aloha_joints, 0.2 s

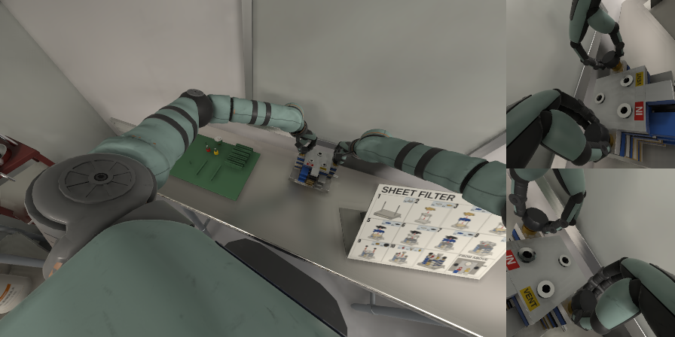R joints 84 25 -100 64 79 -40 58, 591 -12 158, 0 -1 -100, 90 44 -1, 26, tips 13 21 104, 18 60 105, 3 60 105. L joints 67 43 -77 78 81 -46 32, 570 118 158, -1 1 -100, -81 58 1, 25, tips 14 -20 104, 18 -57 105, 3 -59 105. Torso joints 440. Base. Head 33 54. Camera 57 41 673, 50 32 -81, 54 -84 0
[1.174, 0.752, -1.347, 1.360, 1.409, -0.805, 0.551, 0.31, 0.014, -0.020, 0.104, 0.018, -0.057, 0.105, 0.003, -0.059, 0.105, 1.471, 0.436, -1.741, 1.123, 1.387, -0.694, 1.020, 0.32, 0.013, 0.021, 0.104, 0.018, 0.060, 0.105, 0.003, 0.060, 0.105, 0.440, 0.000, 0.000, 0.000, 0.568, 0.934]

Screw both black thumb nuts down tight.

[1.135, 0.700, -1.228, 1.167, 1.891, -0.898, -0.243, 0.13, 0.014, -0.037, 0.099, 0.017, -0.045, 0.102, 0.004, -0.054, 0.104, 1.505, 0.362, -1.772, 1.116, 1.297, -0.960, 1.606, 0.14, 0.014, 0.035, 0.100, 0.017, 0.051, 0.103, 0.004, 0.054, 0.103, 0.440, 0.000, 0.000, 0.000, 0.567, 0.934]
